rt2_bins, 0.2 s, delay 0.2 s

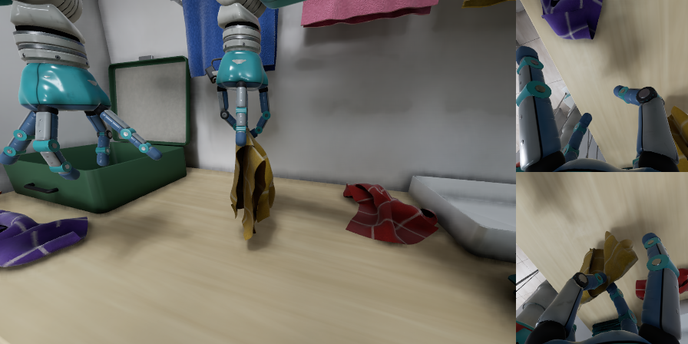R 512 43 1005, 1 1 -100, 7 -100 -1, 0, tips 0 0 121, 75 0 122, 0 13 121, -81 0 120. L 423 262 970, 0 0 -100, 98 18 0, 49, tips 0 31 123, 96 0 109, 0 -31 123, -95 0 109. Base. Head 2 18. Camera 171 4 1043, 95 3 -31, 4 -100 0

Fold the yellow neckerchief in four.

0 122 140 122 133 126 125 255 128 128 128 128 128 128 128 128 128 128 128 128 128 128 128 128 128 128 157 128 128 128 128 128 128 128 128 128 128 128 128 128 128 128 128 128
